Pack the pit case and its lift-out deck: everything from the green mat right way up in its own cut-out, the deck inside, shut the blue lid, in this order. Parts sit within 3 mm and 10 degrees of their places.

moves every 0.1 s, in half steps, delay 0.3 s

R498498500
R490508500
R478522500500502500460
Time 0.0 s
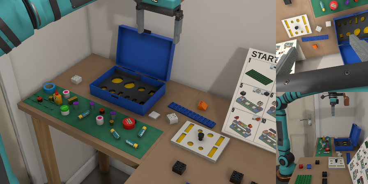C537 R515615468500600500416500555110

R455546504500502500460
R431572510500504500460
R412598517500504500460
R401612521500506500460
R399618521500506500476
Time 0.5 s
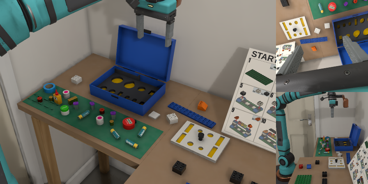C537 R511620468500600500417500556074

R401618521502506500500
R401618519502506500500
R400618517502506500500
R396618516502506500500
R391616518502506500500
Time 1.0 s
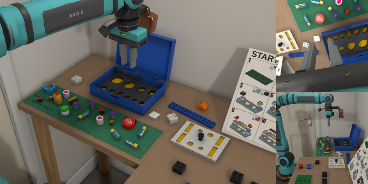C537 R490644473500600499419501559025

R391616518502506500500
R393618518500506500500
R400620517500506500500
R403622520502506500500
R418604518
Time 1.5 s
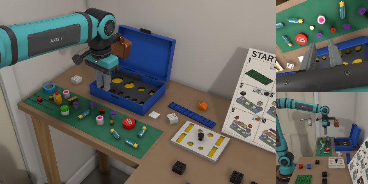C537 R468670477501600500422501562025

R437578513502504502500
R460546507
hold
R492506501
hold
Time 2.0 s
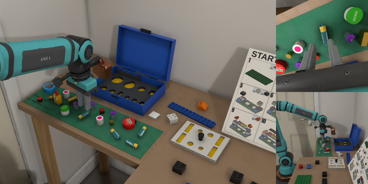C537 R451692481501600499424501565025

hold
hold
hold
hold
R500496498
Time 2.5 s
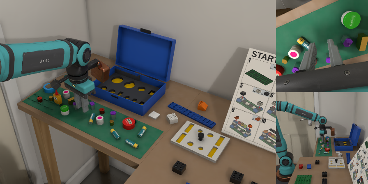C537 R449694481500600500424500565025

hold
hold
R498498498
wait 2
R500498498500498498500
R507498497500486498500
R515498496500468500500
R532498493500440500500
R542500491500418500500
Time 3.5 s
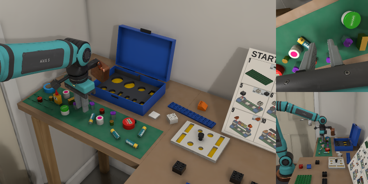C537 R449694481501600500424501565025

R542500489500420500500
R532500489500436500500
R519500493500464500500
hold
R502498498500496500500
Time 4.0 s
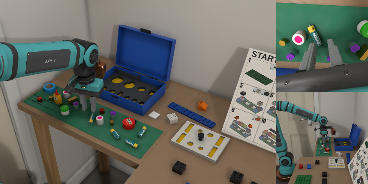C537 R456694479500600500403500524025

hold
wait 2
R500514500
R500530502500498500500
R500538500
R498532500
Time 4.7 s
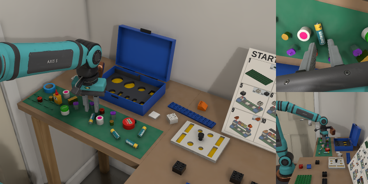C537 R458694479500600500401500513025

R498518498
R498508498500500500485
hold
hold
R500498498502500500496
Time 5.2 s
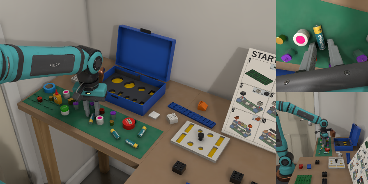C537 R458700479500600500401500512025

R500494498
R500476500500500500496
R500454500500500498504
R511428498500502498500
R530416493500506500500
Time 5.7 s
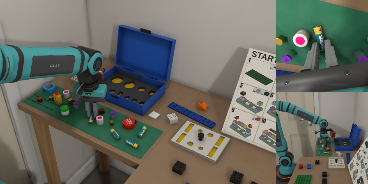C537 R458701479500600500401500512013

R569430486500512500500
R609458482500516500500
R640482479500520500500
R654494480498522500500
R660496477498524498500
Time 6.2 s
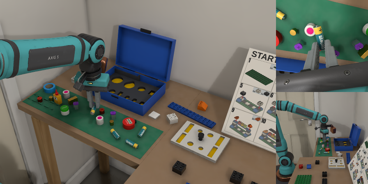C537 R463688478500600501401500515013

R663496473498524498500
R666496470498524498500
R666498470498524498500
R663500471498524498500
R661506471498524498500
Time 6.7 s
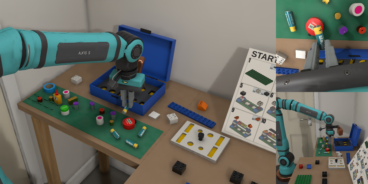C537 R494685475500600501405499531013

R657522472498524498500
R651540473498524498500
R623554479500518498500
R590554485500514498500
R548538492
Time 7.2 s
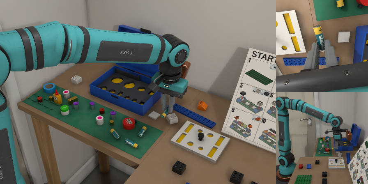C537 R529686469500600500412500547013

R521518497
hold
hold
hold
hold
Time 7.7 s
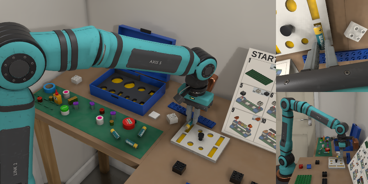C537 R547695466500600500417500556013

hold
R496496501
hold
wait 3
R496502499
R496508497
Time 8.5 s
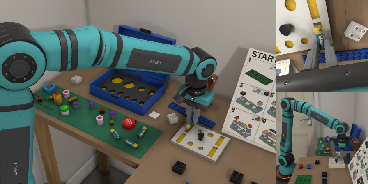C537 R547696466500600500417500556013

R496512497
R498512498
R498512500
R498512500
hold
hold
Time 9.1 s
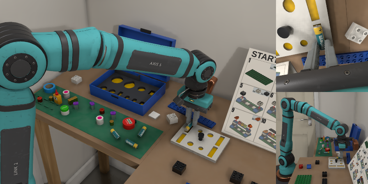C537 R547698466500600500417500556013

hold
hold
R498498500500500500514
R498498500500500500506
hold
hold
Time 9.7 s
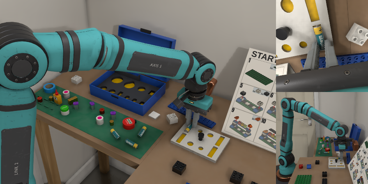C537 R547700466500600500417500556013

R496486499
R494464499
R475442504500494500512
R441426512500486500500
R401434519500474500500
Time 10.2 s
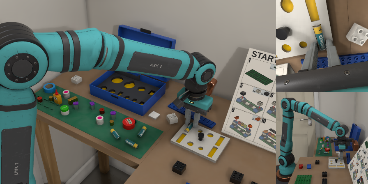C537 R547699466500600500417500556019

R368456526500466500500
R347478526500460500500
R335490526500458500500
R333494524500456500500
R333498524500456500500
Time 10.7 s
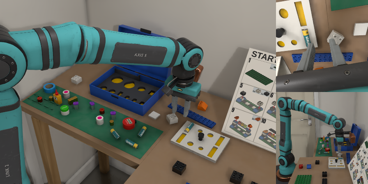C537 R533687469501600500411500545031

R335500524500456502500
R337504527502458502500
R358512524502462502500
R389524517502472502500
R429528510500482502500
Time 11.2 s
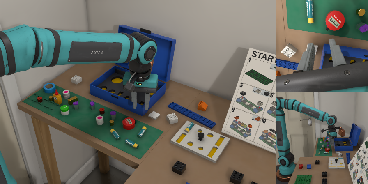C537 R499686474502600500401502515031

R464520506
R486508502502496502500
hold
hold
R498498498500500500500
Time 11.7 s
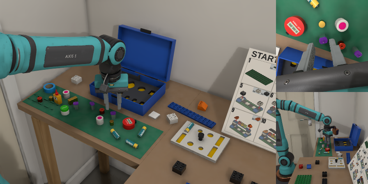C537 R477691478501600500400501495031

hold
hold
hold
R500498500
hold
R502498500
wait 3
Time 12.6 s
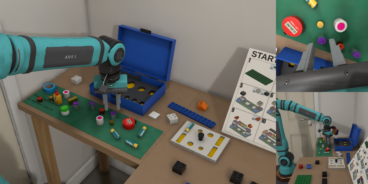C537 R477691478500600500400500494031

R498518500500498500500
R498536500500496500500
R498542500
R498534500500496500500
R498520500
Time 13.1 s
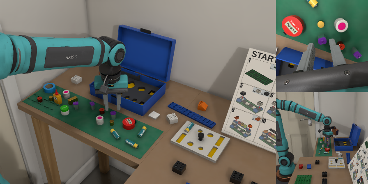C537 R477692478500600500400500494031

R500510500500500500480
hold
hold
hold
R500494500500498500500
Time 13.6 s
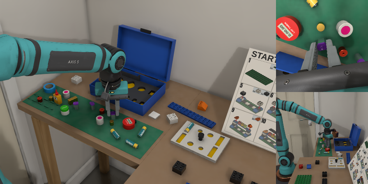C537 R477698478500600500400500492019

R509476506500488500500
R520450514500476500500
R542416526502456500500
R562394539500438500500
R575406545500424500500
R579442550500418500500
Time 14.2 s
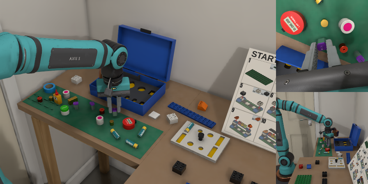C537 R479694480500600500401500484019

R581500550500416500500
R579546548500420500500
R564566540500434498500
R546560528500452498500
R524536514500474498500
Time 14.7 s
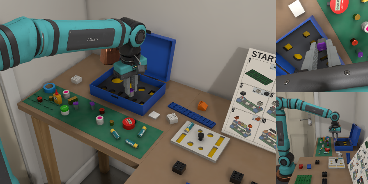C537 R495681490499600500425500434019

hold
hold
hold
hold
hold
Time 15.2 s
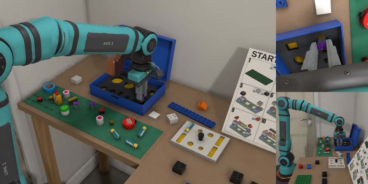C537 R503691495500600500446500416019

R500504500
R500510498500498500500
R500512498
R498510498
R498510500
R498510500
R500508500
hold
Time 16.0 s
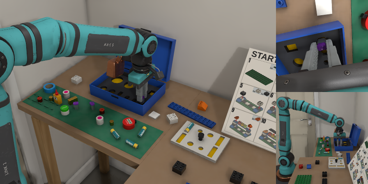C537 R503693495500600500447500415019

hold
R498498498
hold
hold
hold
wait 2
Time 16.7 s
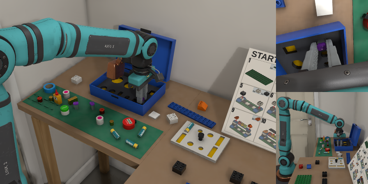C537 R503695495500600500447500415019

R498498498
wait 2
R498502500
R498508500
hold
R500504498500500500515
R500500498500500500506
R498496498
R498474498
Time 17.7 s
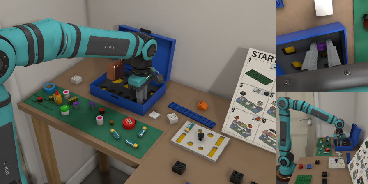C537 R503696495500600500447500415023

R494450497502500500505
R479430492
R456428486
R412448479
R373478470
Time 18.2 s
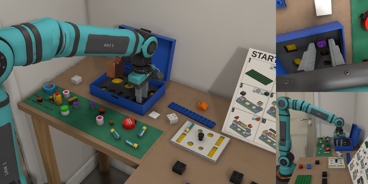C537 R503692494500600500447500415030

R348512462
R347536459
R372550466
R405550475
R446536485500502502500
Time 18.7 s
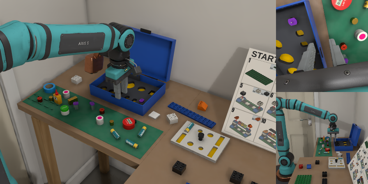C537 R481686489500600501447501415030

hold
R492504497
hold
hold
R498516498500498500500
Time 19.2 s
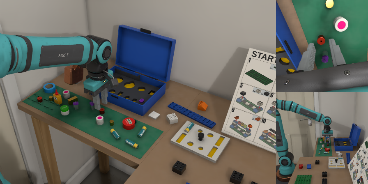C537 R466694485500600501446500416030

R500532500
R500538500
R502530500
R500518498
R500508498500500500480
hold
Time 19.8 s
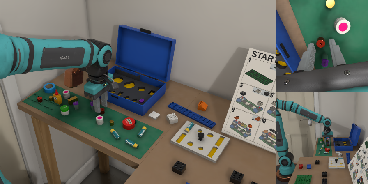C537 R466698485500600500447500415030

hold
hold
R502494498
R519474493
R544452483500496500500
R582434470500494500500
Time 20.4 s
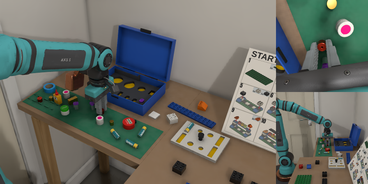C537 R466700485500600500447500415018

R617432459500490498500
R640450451500490498500
R653472447498488498500
R658490444498488498500
R660500444498488498500
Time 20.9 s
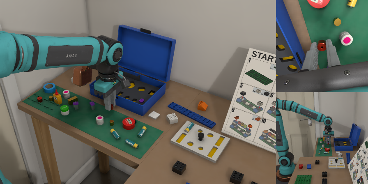C537 R477691481499600501449500414018

R658502444498488498500
R656500446498488498500
R657498446498488498500
R662498445498488498500
R662498445498488498500
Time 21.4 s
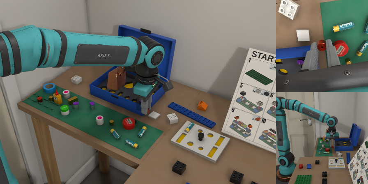C537 R510688470499600501457501410018

R657498446498488498500
R644506452498488498500
R625516459498490498500
R586530470
R548536482500496498500
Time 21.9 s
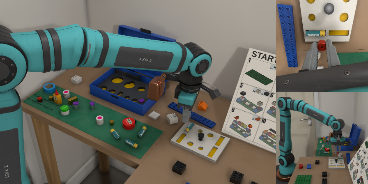C537 R544688459499600501465500406018

R517530493
R505514497
hold
hold
hold
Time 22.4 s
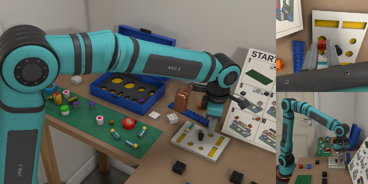C537 R562694453499600501470501405018

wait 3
R496496501
hold
hold
R498498500
hold
hold
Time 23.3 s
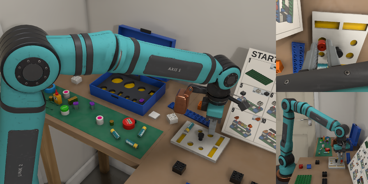C537 R562695453500600501470501405018

R496504499
R496510499
R496512499
R496512499
R496512499
R496514499
R496510499
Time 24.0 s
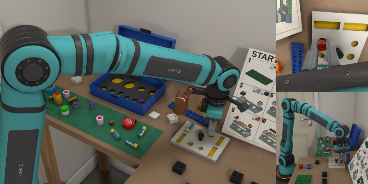C537 R562696453500600501470501405018

hold
R498500500
hold
hold
R498496498500500500515
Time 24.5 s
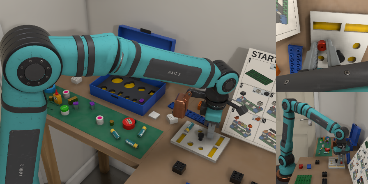C537 R561699453500600501470501405018

R498496498500500500506
hold
hold
R498486502
R498466502
R493450503
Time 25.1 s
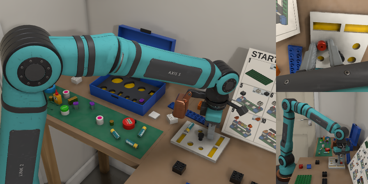C537 R562699453499600501470501405024

R490450500
R471462505
R437478509
R399488519500498500500
R365496527500496500500
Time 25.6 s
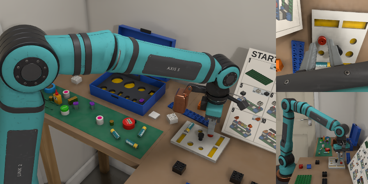C537 R561693454500600501470501405024

R348498533500496500531
R340498535500496500500
R338496535
R336496535500496500500
R336498535
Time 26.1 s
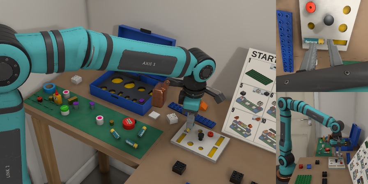C537 R541691458500600500472500404025

R336498535502496502500
R355502528502496502500
R389508519
R431512512
R466508506
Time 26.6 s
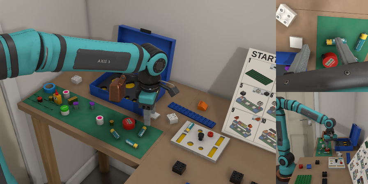C537 R507691465501600500474500404055

R487504502
hold
hold
R498512498
R498526498
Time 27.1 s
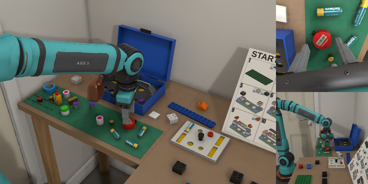C537 R492693468500600500475500403055

R498534498
R498530498
R498518498
R498508498500500500480
R498500500
